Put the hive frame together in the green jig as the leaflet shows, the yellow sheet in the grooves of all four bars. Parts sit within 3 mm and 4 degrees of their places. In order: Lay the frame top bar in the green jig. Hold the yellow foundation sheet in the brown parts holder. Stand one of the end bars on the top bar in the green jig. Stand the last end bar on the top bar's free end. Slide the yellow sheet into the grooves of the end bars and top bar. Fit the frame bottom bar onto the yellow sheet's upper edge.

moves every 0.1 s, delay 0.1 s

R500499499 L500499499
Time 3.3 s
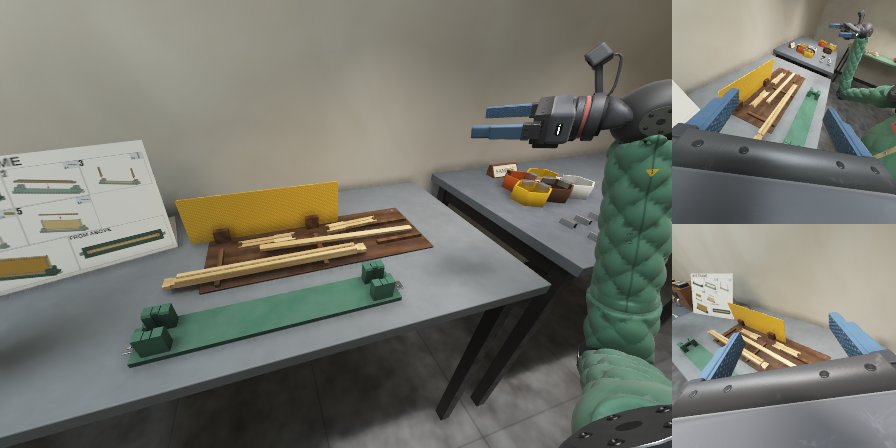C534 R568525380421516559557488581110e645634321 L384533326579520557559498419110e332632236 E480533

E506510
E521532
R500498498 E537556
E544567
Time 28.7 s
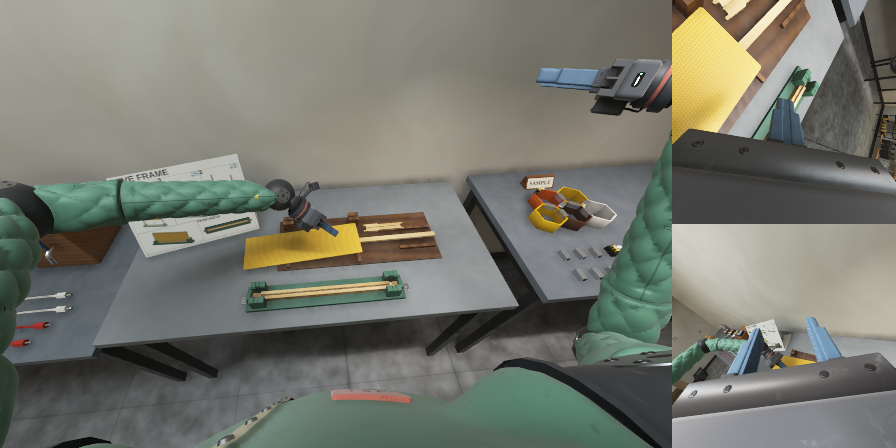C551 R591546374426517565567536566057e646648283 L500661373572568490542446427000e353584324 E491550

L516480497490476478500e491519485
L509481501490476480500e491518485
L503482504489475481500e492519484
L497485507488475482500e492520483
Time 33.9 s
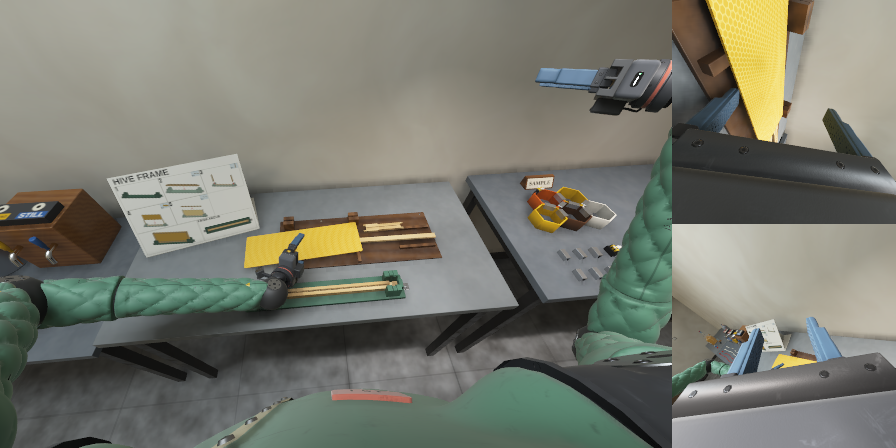C551 R591546374426517565567536566057e646648284 L470686377526532591509405531110e344617295 E491550

hold
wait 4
L499499499
hold
L499499499
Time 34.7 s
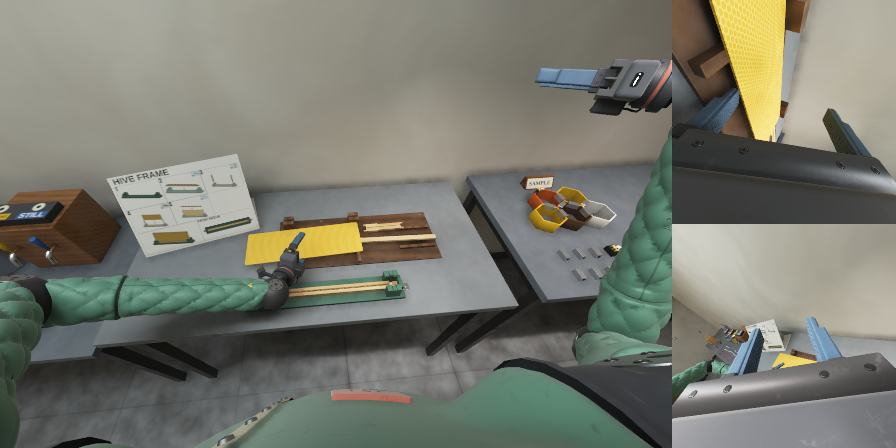C551 R591546374426517565567536566057e646648283 L470686378527529592508404528110e345618296 E491550

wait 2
L499499500502502499500
L499499502504503498500
L499499503504503498500
L500498503504503499500
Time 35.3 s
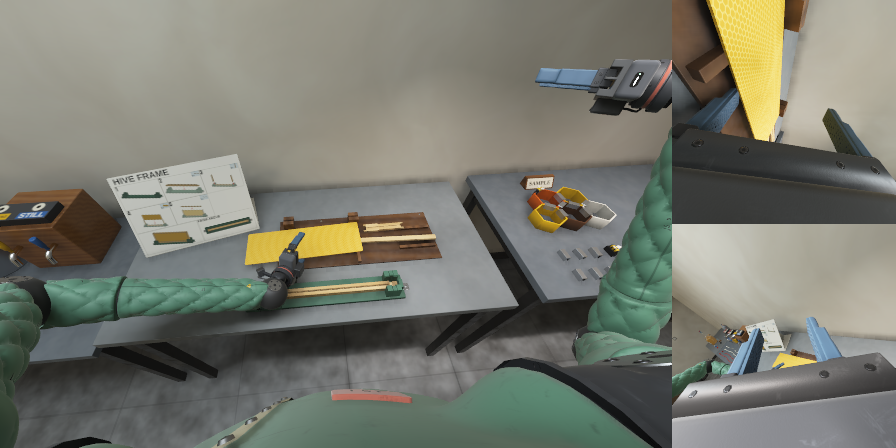C551 R591546374426517565567536566057e646648283 L470686379528527592508404526110e345618295 E491550

L500498503504502499500
L500499503504501498500
L500499502
hold
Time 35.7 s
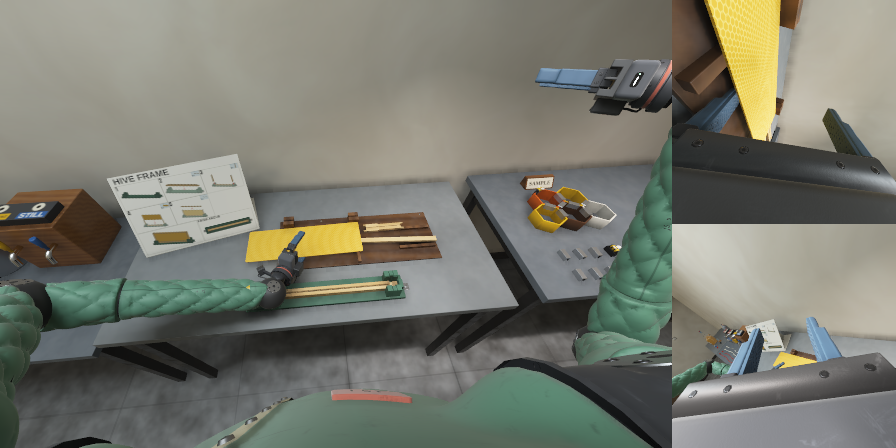C551 R591546374426517565567536566057e646648283 L470686381532521592506402520110e345619294 E491550

hold
hold
L501497503
L502497507
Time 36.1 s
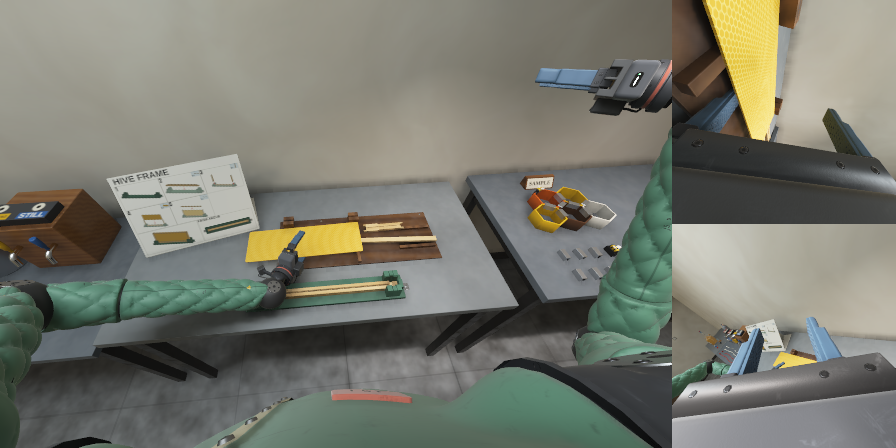C551 R591546374426517565567536566057e646648283 L470686381532520592506402519110e345620294 E491550

L502497509
L501498509
L501498509501501500500
L501498507500501500478e505497509
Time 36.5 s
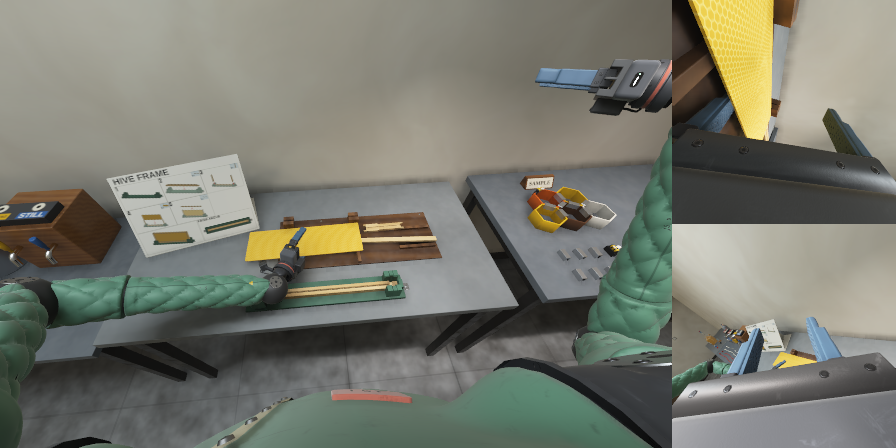C551 R591546374426517565567536566057e646648283 L471685384532520592506402519110e346620296 E491550

L500498503498500499500
L500499499495499498460
L499499497494499497478
L499498496494500497475
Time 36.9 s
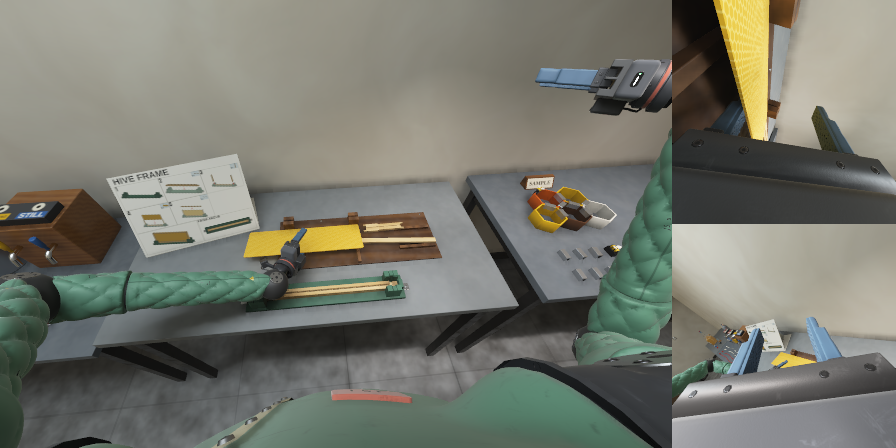C551 R591546374426517565567536566057e646648283 L472685387533522592505403522069e347618297 E491550

L498499496494500497500
L498499497494500497476
L498500497494499497500
L498499497494499498476
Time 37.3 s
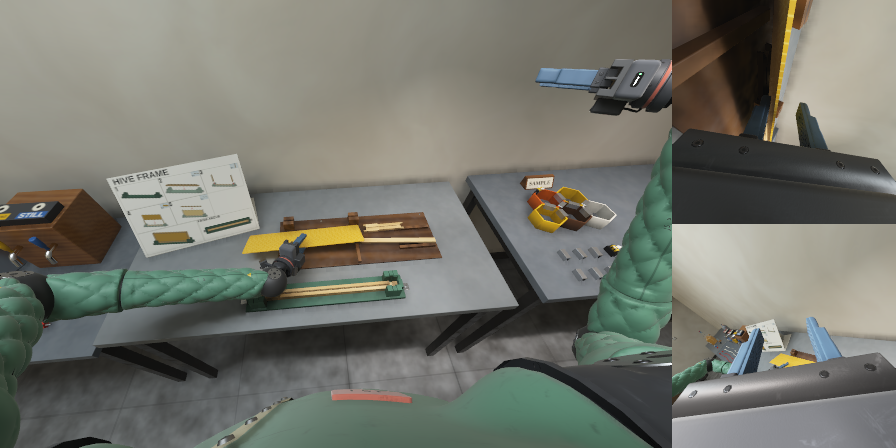C551 R591546374426517565567536566057e646648283 L471685386534529590500405531023e345617297 E491550

L498499496494500498500
L498499497495500497500
L499499499497500498500e501496505
Le502497505
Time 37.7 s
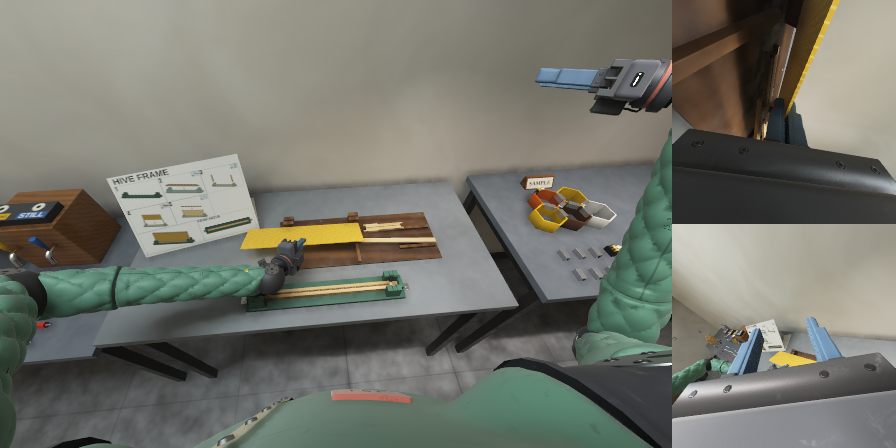C551 R591546374426517565567536566057e646648283 L471686385534536587496408539002e344614297 E491550

hold
hold
hold
L499487495
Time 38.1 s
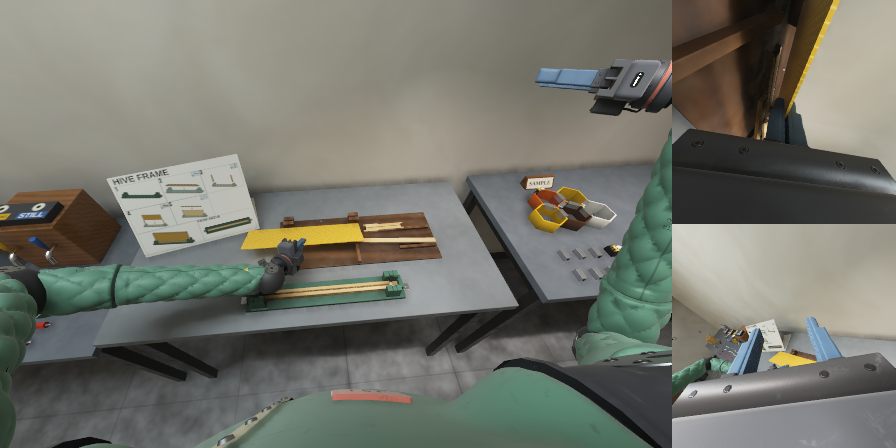C551 R591546374426517565567536566057e646648283 L471686385535537586496409541002e344614298 E491550

L498476492
L494471490499499499500e490483501
R499500498499500500500 L487472490497499499500
R497508501496501501500 L477473492494498498500
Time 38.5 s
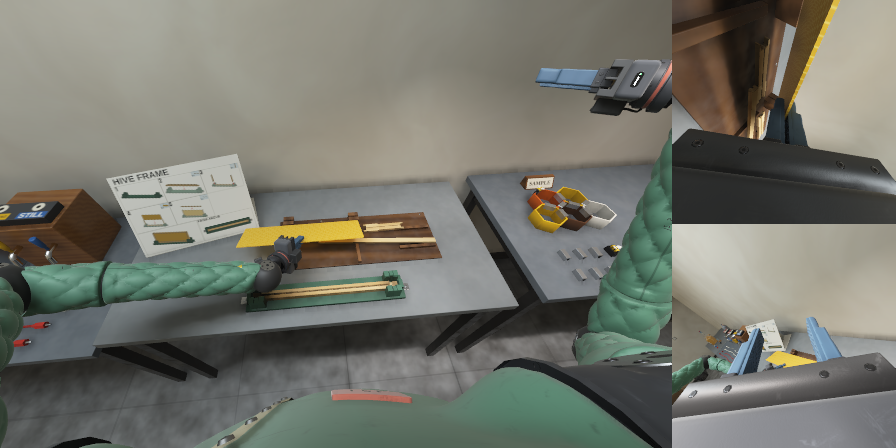C551 R591546374426517565567536566057e646648283 L469677382534538586495409542002e341610297 E491550

R496517504491503503500 L467476492491498497500
R494526507487505505500 L458477492489497497500e471462482
R493531509484506505500 L453477492488496496500e470456480
R493534509483505505500 L451478492487496496500e472456477
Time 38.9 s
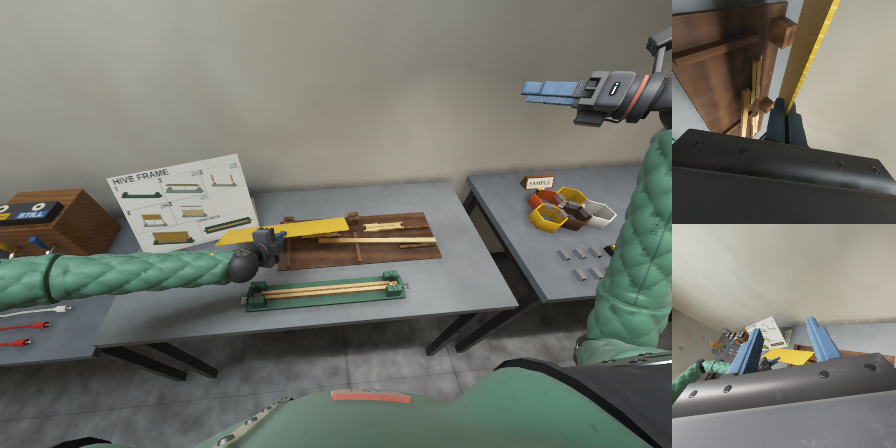C551 R589555377429523566567548556057e645650280 L455667379532549581490417554002e330596291 E491550

R494535509483505505500 L450478491487496496500e473454474
R494535509483506505500 L450479491487497497500
R494533509484506505500 L451480492486497497500
R494534509483506505500 L449481491486496496500
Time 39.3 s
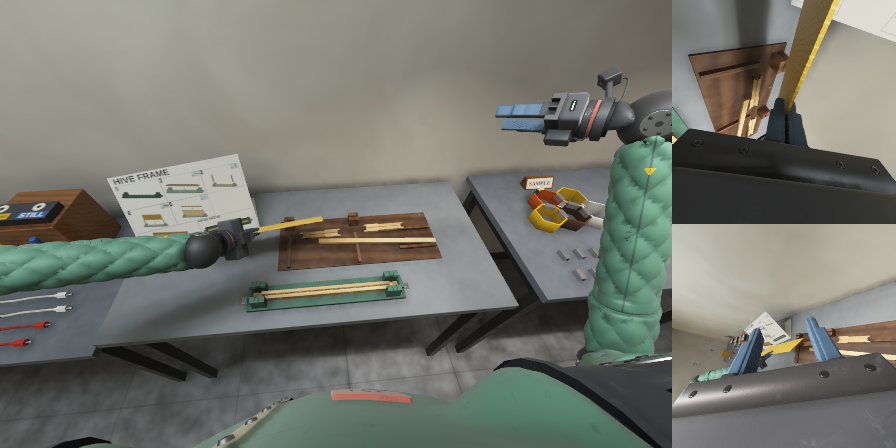C551 R587569381431533565567563539057e645652275 L437660376532560573483428567002e318577279 E491550

R494533509483505505500 L450483491486496496500
R494534509483505505500e496503500 L448484491486496496500
R494534509483506505500e495505501 L448485491486496496500e489469470
R494534509483506505500 L446487491485496497500e490475470
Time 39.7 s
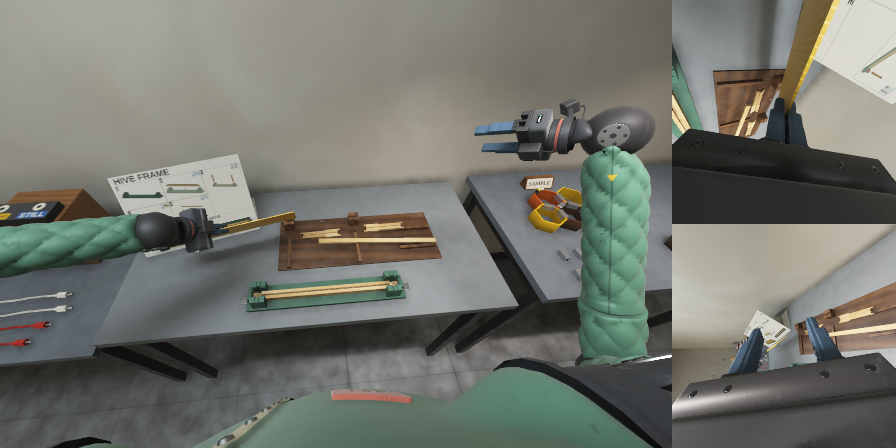C551 R584586387433545559563577512057e644654272 L413652372532574559474447581002e311559265 E491550

R494534508483506505500 L447489490485496497500e492484471
R495534509483506505500 L447490490485496496500e493492472
R494534508483505506500 L446491490485496496500
R494533508484505506500 L448491490485496496500
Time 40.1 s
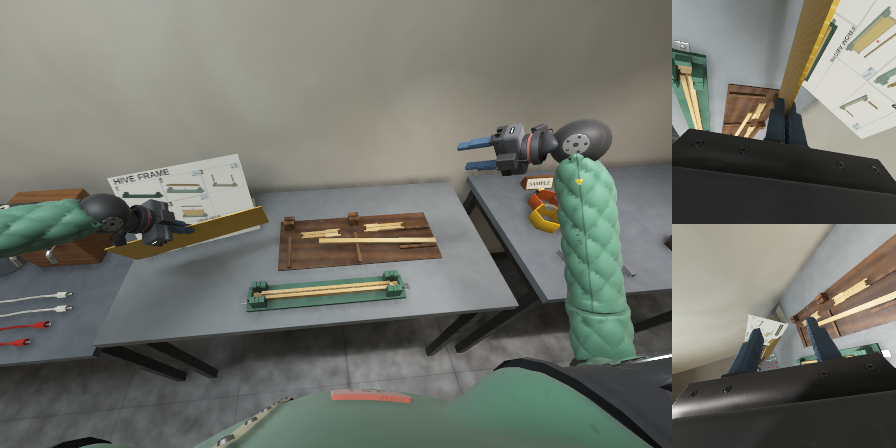C551 R582601391434554553557581487057e643655272 L390648368534583543466468588002e307552249 E491550

R494534509483506505500 L448490490485496496500
R495534509483506505500 L449490490485496496500
R495534508483506505500 L452491490486496497500
R495534508483505505500e489506509 L461492492489497498500e500497499
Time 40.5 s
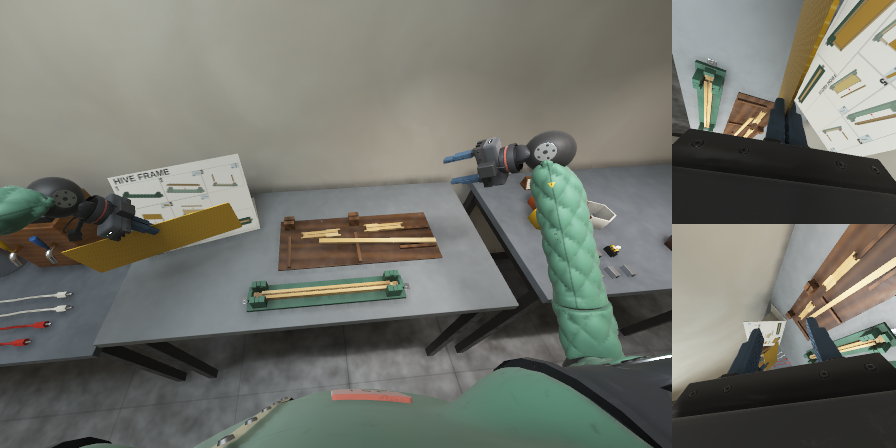C551 R579616395434561543548579462057e641657272 L368644364538589527459490591002e306551238 E491550

R495533508484505505500 L473494494492498499500e500496503
R495533508484506505500 L486496497
R495533508483506506500
R496532508483506506500 L501498499500500500500
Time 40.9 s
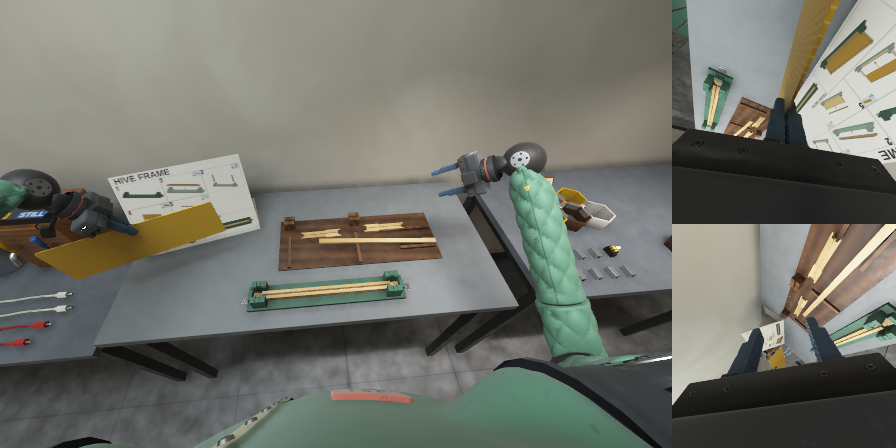C551 R576631399432565533538570440057e636660274 L358643362539590519457500590002e306551236 E491550

R495533508483505505500
R494532508484505505500e486506513
R494532508484506505500e483508513
R494532508483506505500
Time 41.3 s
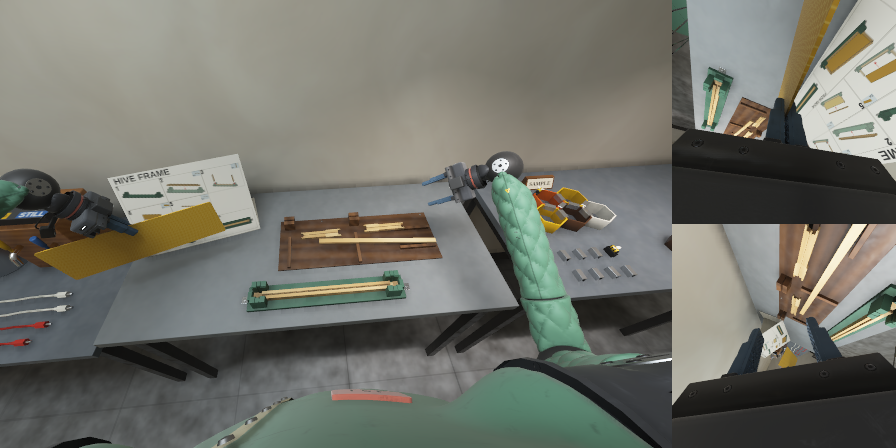C551 R573646403429566522527555421057e632662277 L358643362539590519457500590002e305551236 E491550

R494532508483506505500
R494533508483506506500
R495531508484505505500e483505514
R495531509484505505500
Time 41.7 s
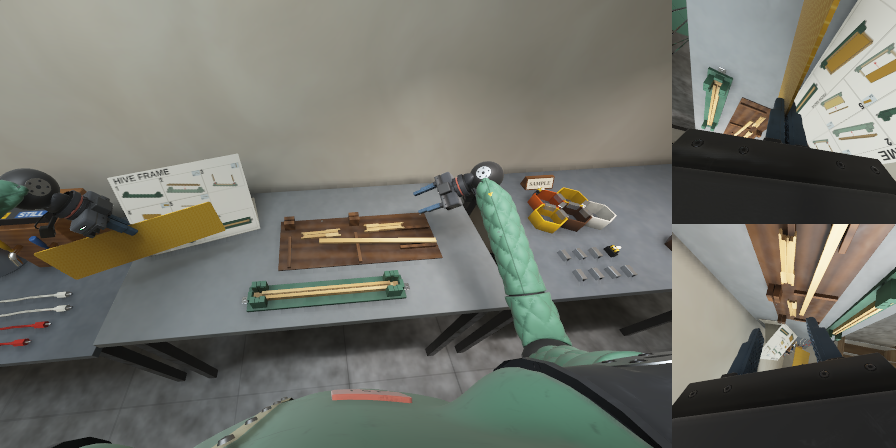C551 R570660406425565511516534407057e626664281 L358643362539590519457500590002e306551235 E491550

R494532509483506505500
R494531508484506505500
R494529508485505505500
R496524506488504504500e483503514
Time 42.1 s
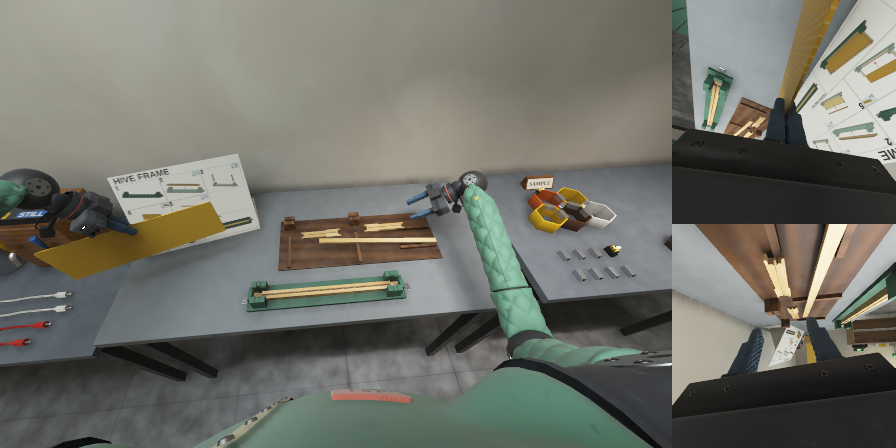C551 R567674411420560502506511401057e620666285 L358643361539590519457500590002e306551235 E491550

R498516504491503503500
R499507502
R500501500499501500500
R501499499
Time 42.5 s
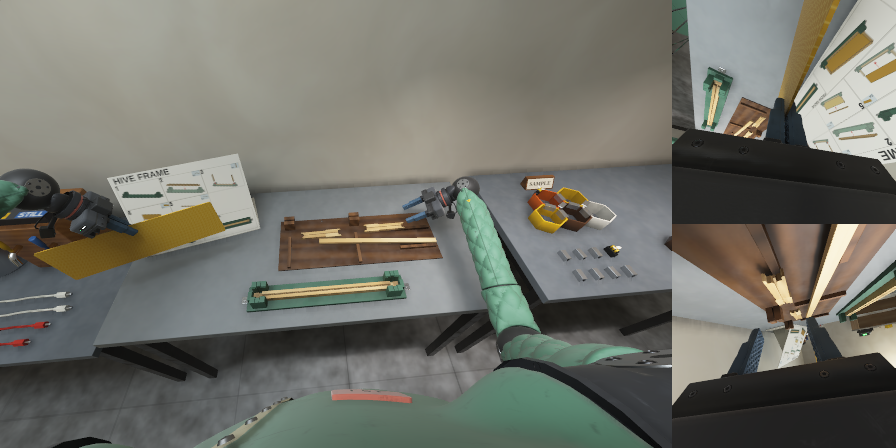C551 R566680412418557498502500400057e615667288 L358643361539590519457500590002e306551235 E491550

hold
hold
hold
R502499499 L502498499
R502498499 L503498499
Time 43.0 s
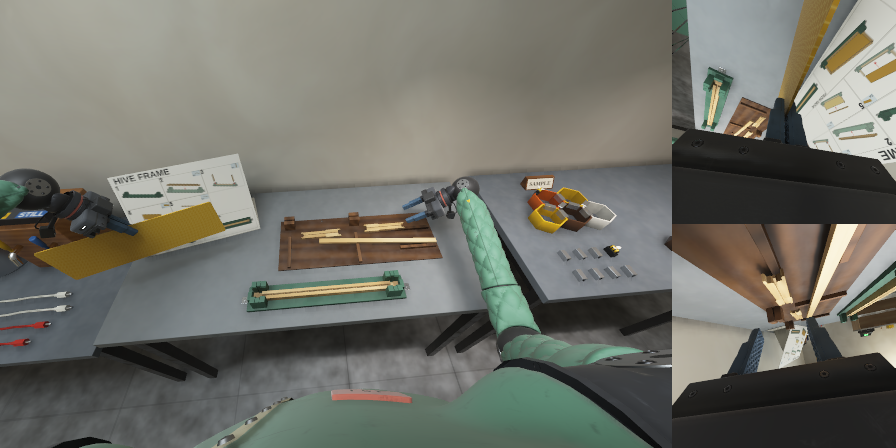C551 R566681413418558499502500400057e615667288 L358643361539590519457500590002e306551235 E491550

hold
hold
hold
R495512499
R488525499500499500500
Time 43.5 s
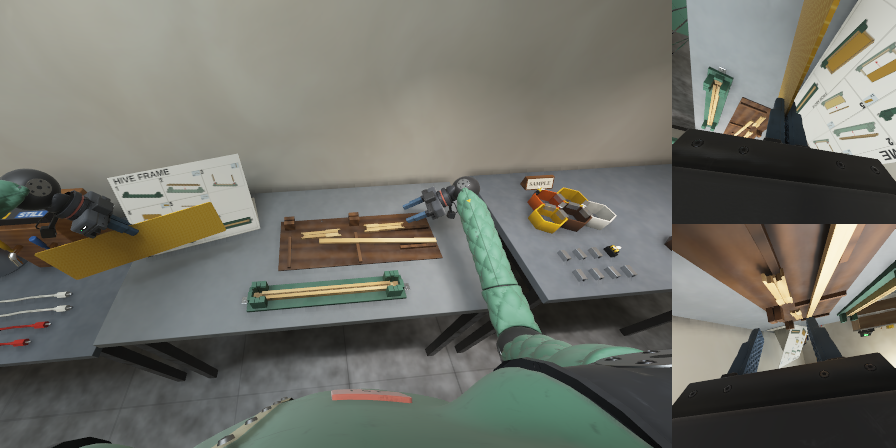C551 R566680412418558499502500400057e615667288 L359643361539590519457500590002e306551235 E491550

R486532499
R490530500e486505504
R494526499e487505503
R498520499
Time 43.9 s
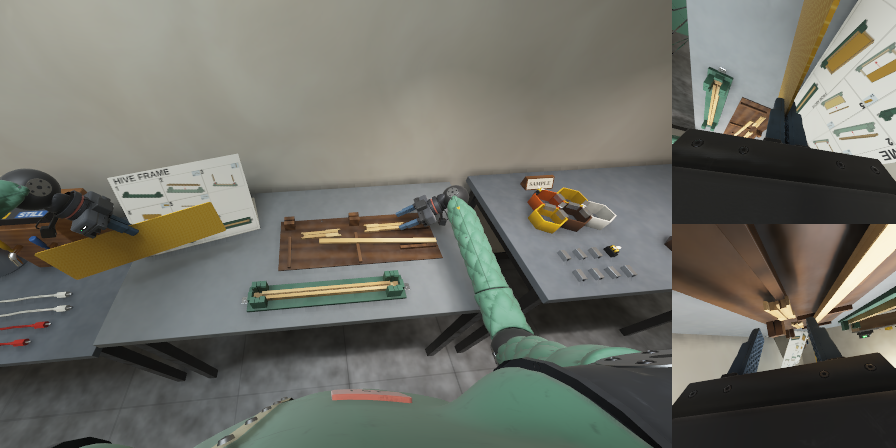C551 R561693412418558498503500400057e612669288 L358643361539590519457500590002e306551235 E491550

R501510499
R501503499
hold
R502499499500500500460
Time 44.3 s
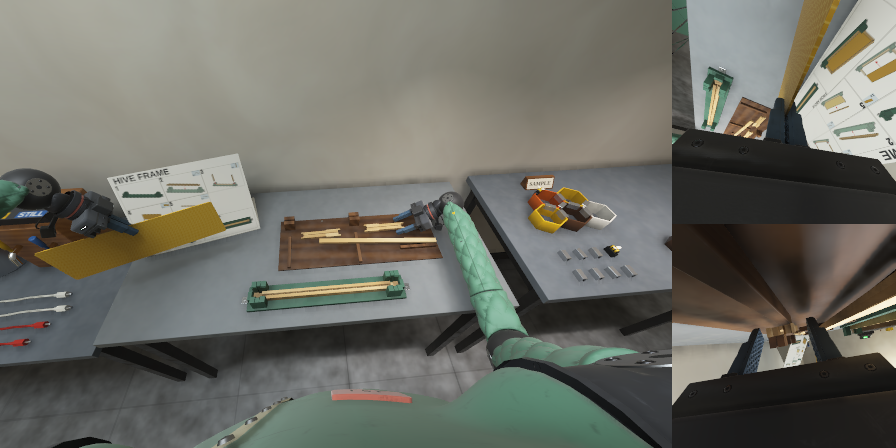C551 R560698412418558498503500400057e610670287 L359643361539590519457500590002e306551235 E491550

R501499499500500500460
R501499499500500501460
R501498499500500501460
R501499499500500500469
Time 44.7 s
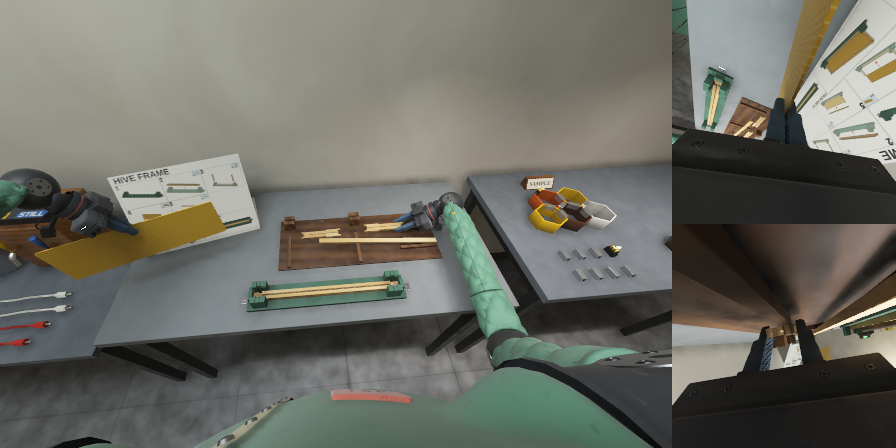C551 R560698412418558498503500400032e610670287 L359643361539590519457500590002e306551235 E491550

R501499499
hold
hold
R501483500
R500467499
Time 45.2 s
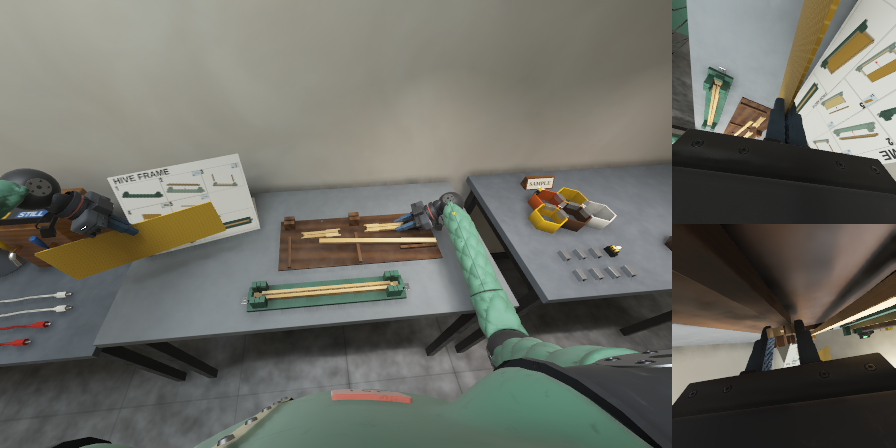C551 R560698412418558498503500400028e610670287 L359643361539590519457500590002e306551235 E491550

R495457495503497500500e502496507
R488456491506493501500e499497507
R481467487510489501500e498499506
R477481484512486501500e496501503
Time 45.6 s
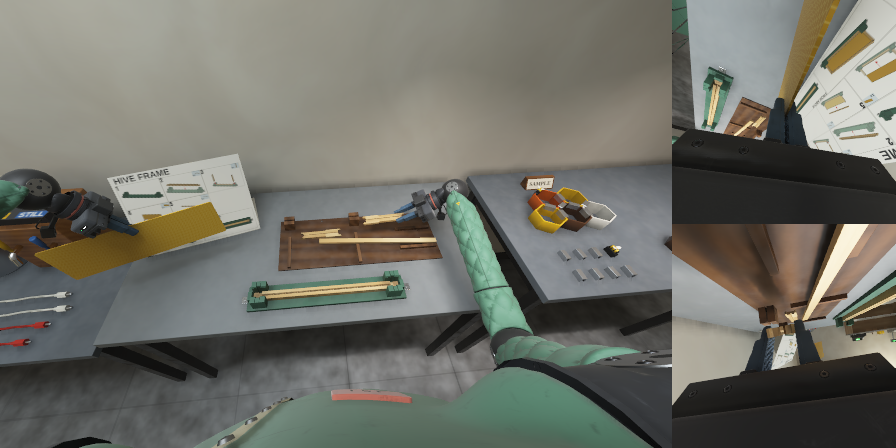C551 R556681410419558496509506401028e612669288 L358643361539590519457500590002e306551235 E491550

R475489482513485502500
R474490482513485502500
R475491482513486501500
R475491482513486501500
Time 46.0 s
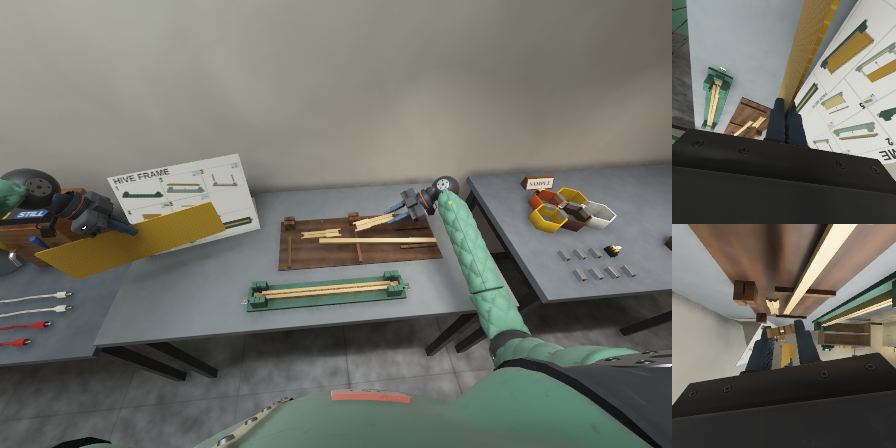C551 R545676403419558490530525408028e612669287 L359643361539590519457500590002e306551235 E491550

R475491482513485501500e492502504
R476491482513485501500
R476491483513486501500
R476491483513486501500
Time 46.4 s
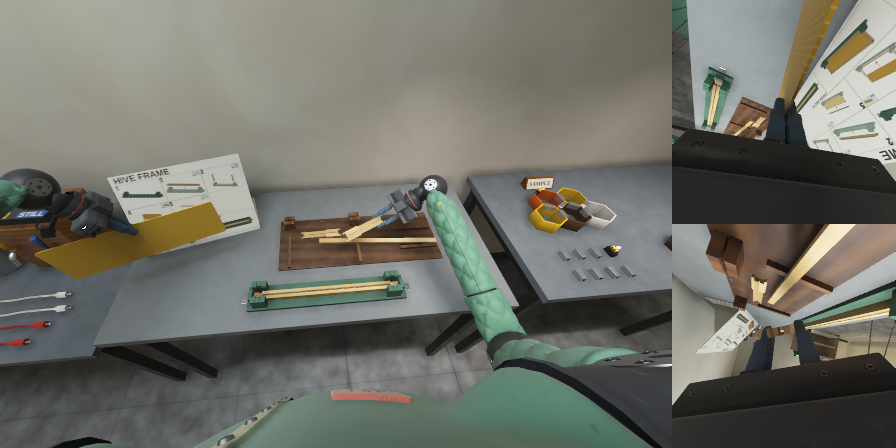C551 R534673396422560484548542423028e610670286 L359643361539590519457500590002e306551235 E491550

R476491483513485501500
R476490483513485501500e491501507
R476491483513486501500
R476491483512486501500
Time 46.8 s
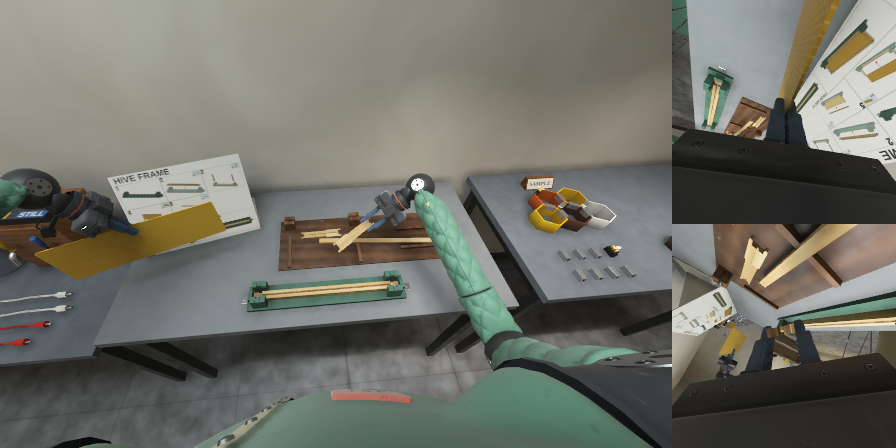C551 R523669388425563479562556445028e609670287 L359643361539590519457500590002e306551235 E491550

R476491483512485501500
R476491483513485501500
R476491483513486502500e491501508
R476491483513486502500e489501508
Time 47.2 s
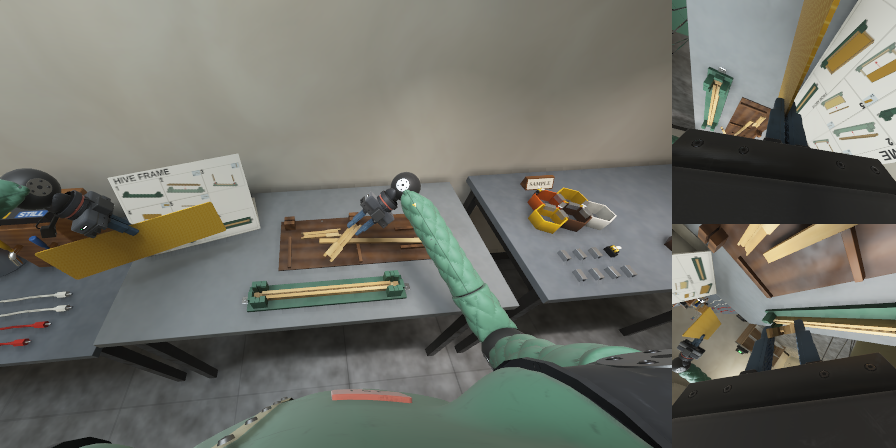C551 R512666381429566475571565472028e608670289 L359643361539590519457500590002e306551235 E491550

R476492483513486501500e490500510
R475492483513486501500e491498512
R476492484513486501500e491499512
R476492484513486501500e490498512
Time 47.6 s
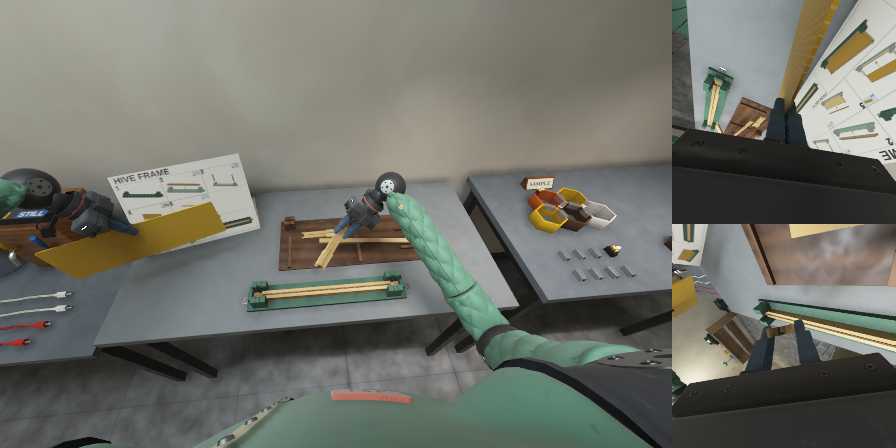C551 R501663375434570474573569500028e605670291 L359643362539590519457500590002e306551236 E491550

R476493483512486501500e489499512
R476493483512486501500e489498513
R476494484513485501500e489498513
R476494484513485501500e489498513
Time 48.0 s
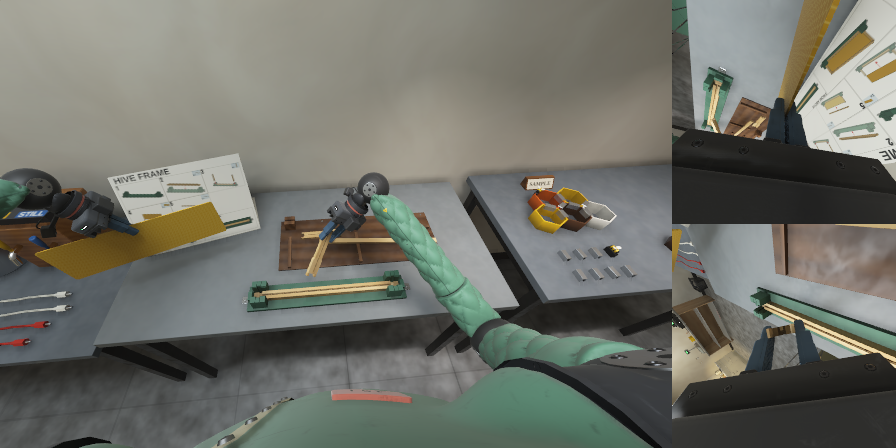C551 R492661369438574474570567525028e602670295 L359643361539590519457500590002e306551236 E491550

R476494484513486501500e488498514
R477494484513486501500e488498514
R476494484513486501500
R476494484513486501500
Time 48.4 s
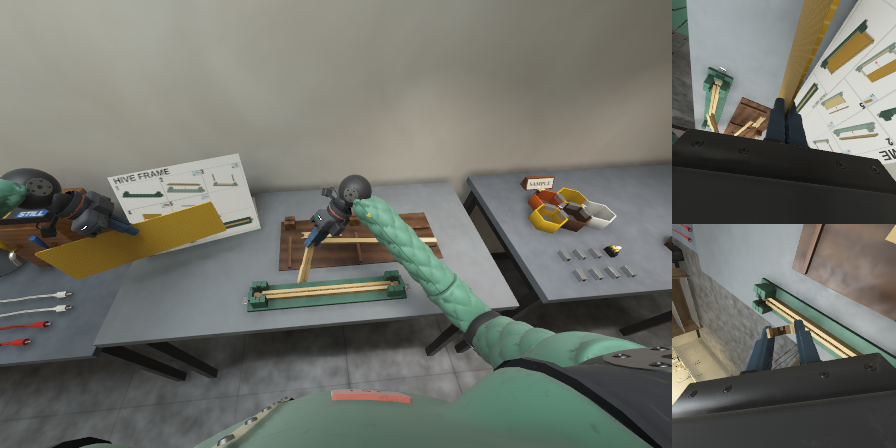C551 R480659361443579476559559555028e599669300 L359643362539590519457500590002e306551236 E491550

R476494484513486501500
R476494484512486501500
R476493485512486501500e483497515
R476494485513485501500e482497514
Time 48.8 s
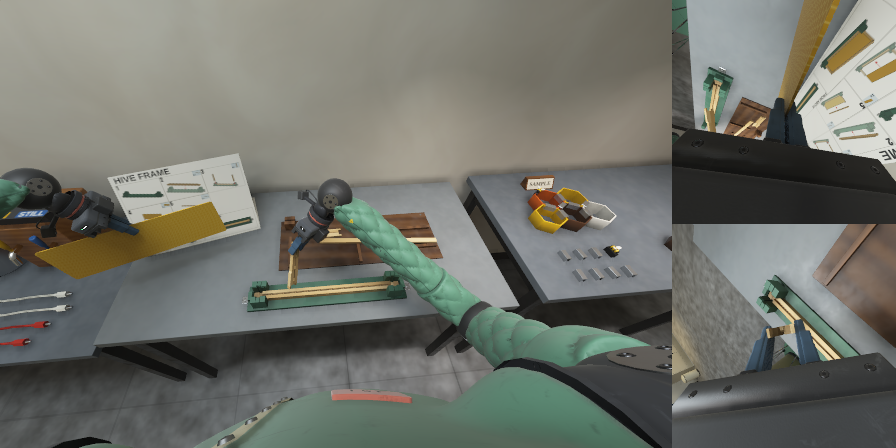C551 R469657355447582480545547576028e595667305 L359643362539590519457500590002e306551236 E491550

R475494485513485501500
R476494484513486501500
R475493484513486502500
R476493484513486502500
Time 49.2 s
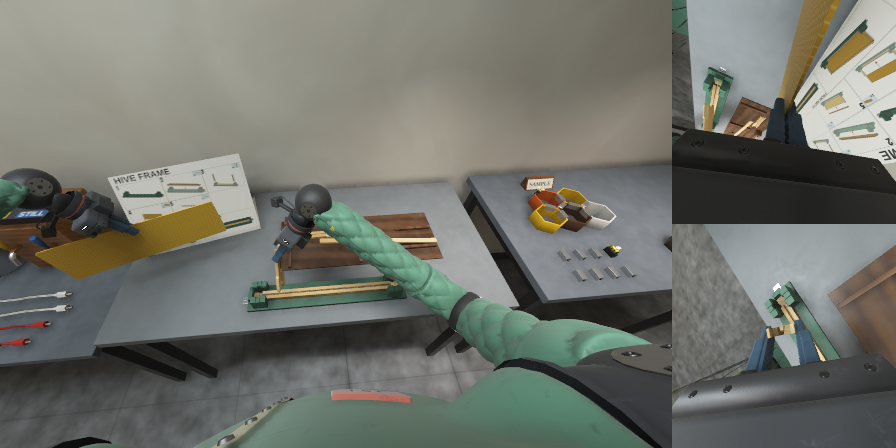C551 R458655348450585485526531592028e589666311 L359643361539590519457500590002e307551236 E491550

R475493484513485501500
R476494485513486501500e478494516
R475494485513486501500e477495515
R477495486512487501500e479494514
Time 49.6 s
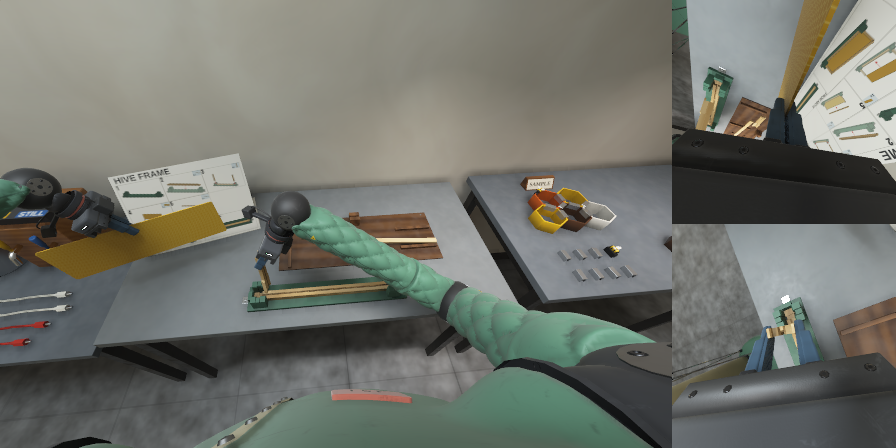C551 R448653343451587491507515599028e583663317 L359643362539590519457500590002e307550236 E491550

R482500488509489501500e485495510
R489506492506493501500e491498504
R496506495
R500501498501499500500
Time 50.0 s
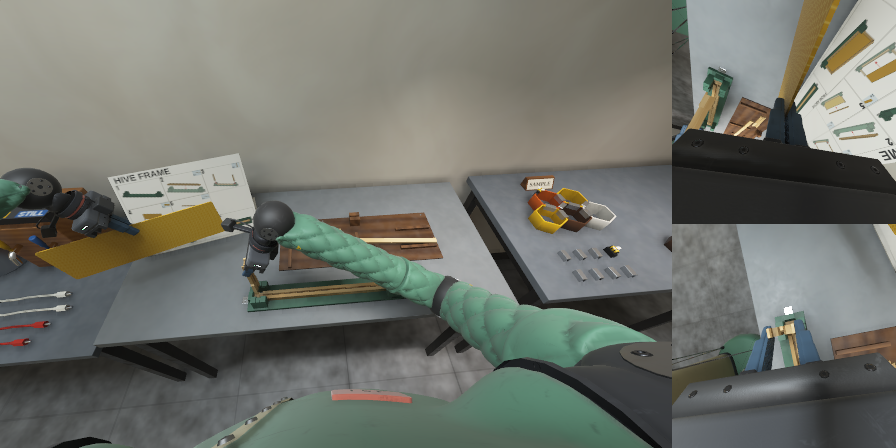C551 R440654338451587495491500600028e578662320 L360643361539590519457500590002e307550236 E491550

hold
hold
R501503500
R502507500
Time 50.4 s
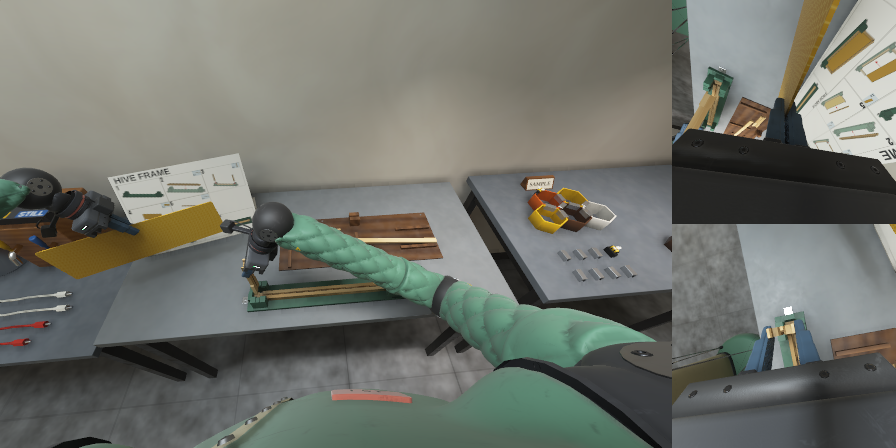C551 R439654338451587495490500600028e578662320 L360643362539590519457500590002e307550236 E491550

R502510500
R501511499
R501514499
R501517499
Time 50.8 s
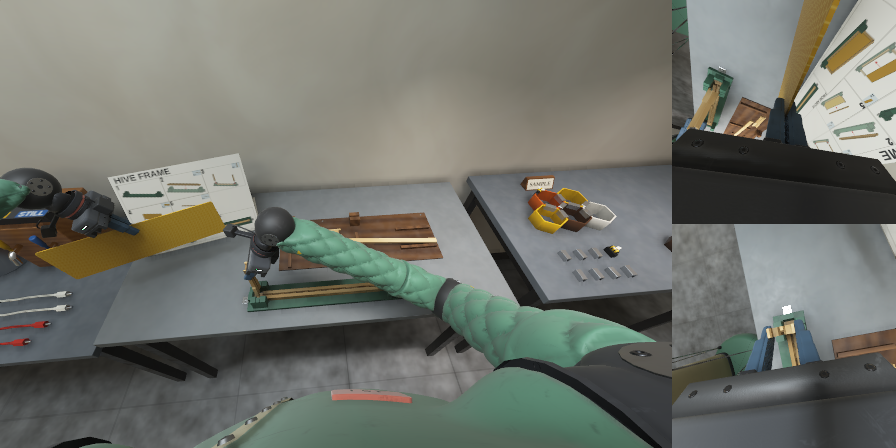C551 R440659338451587495490500600028e579663319 L360643361539590519457500590002e307550236 E491550

R501517500
R501515500
R501513499
R502511499e498504495
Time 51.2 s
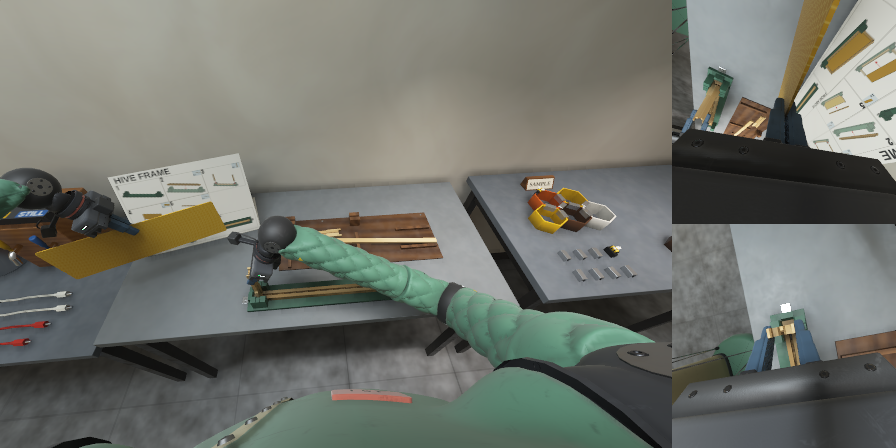C551 R439667338451587495490500600028e581664316 L359643362539590519457500590002e307550236 E491550

R502506499
hold
R501500499
hold
R501500499500500500523
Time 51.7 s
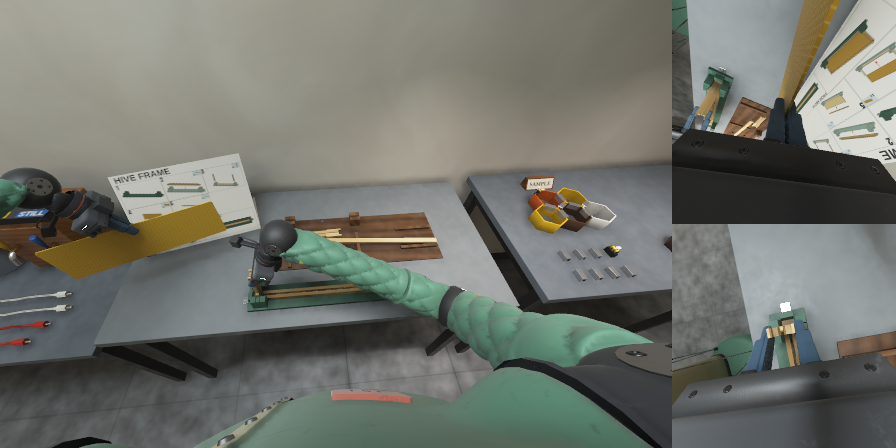C551 R440669338451587495490500600028e582665315 L359643362539590519457500590002e307550236 E491550

hold
hold
hold
R502496499
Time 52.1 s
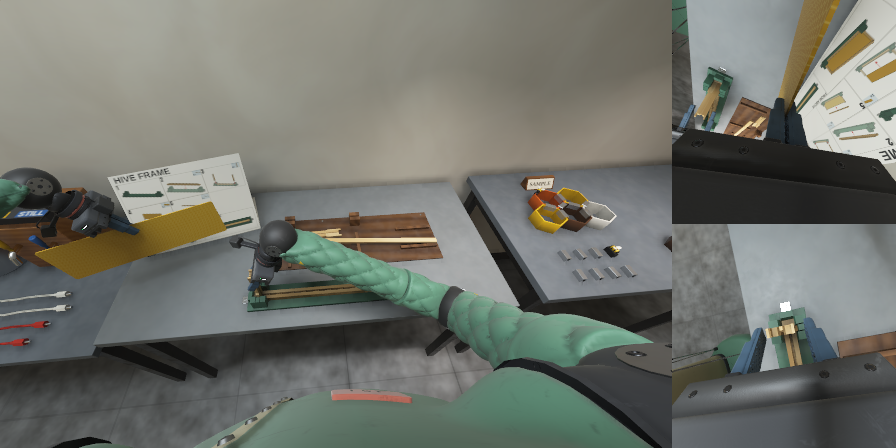C551 R440670338451587495490500600051e582665314 L359643362539590519457500590002e307550236 E491550

R506484500
R511471501500500499506
R516460507500500497500
R519458514501500493500e492481529
